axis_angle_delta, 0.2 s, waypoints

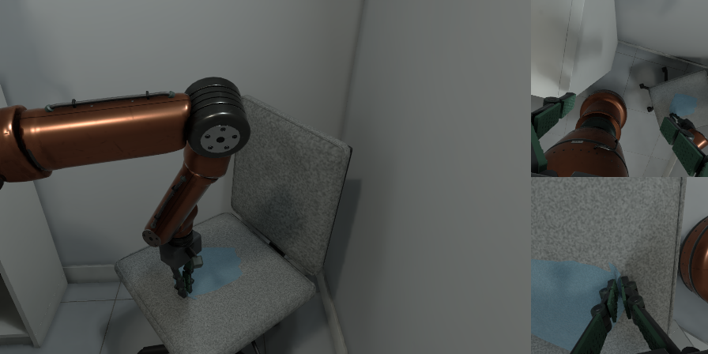R 313 -516 487, 0 1 -100, -75 66 0, 9. L 508 -44 1082, 0 0 -100, 0 -100 0, 138. Camera -421 -634 1327, 83 -10 -54, -9 -99 5

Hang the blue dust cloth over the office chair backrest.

right position: 0.0 -0.1 -0.6; rotation: -0.99 -0.12 -0.04 0.6; gripper: 0.7
left position: 0.0 -0.1 0.0
